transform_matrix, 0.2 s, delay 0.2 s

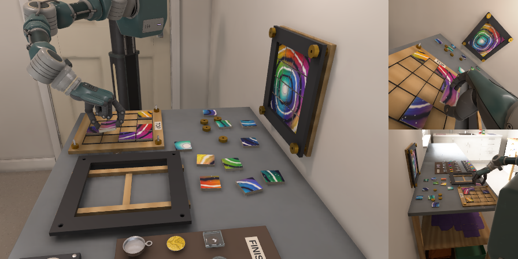R 465 -551 65, 11 11 -99, 70 70 15, 43, tips 15 18 124, 23 76 125, 7 76 125, -10 43 56, -22 42 50. Base. Camera 1139 -1023 452, -53 71 -46, 79 61 2
matrix: -0.706 0.700 0.107 0.465 0.708 0.698 0.105 -0.551 -0.001 0.150 -0.989 0.065; gripper: 0.043; thumb: 0.015 0.018 0.124; index: 0.023 0.076 0.125; middle: 0.007 0.076 0.125; ring: -0.010 0.043 0.056; little: -0.022 0.042 0.050
base: 0.000 0.000 0.000

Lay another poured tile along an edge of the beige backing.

matrix: -0.706 0.700 0.106 0.465 0.708 0.698 0.105 -0.551 -0.001 0.149 -0.989 0.035; gripper: 0.028; thumb: 0.016 0.032 0.122; index: 0.023 0.070 0.124; middle: 0.006 0.069 0.123; little: -0.021 0.042 0.051
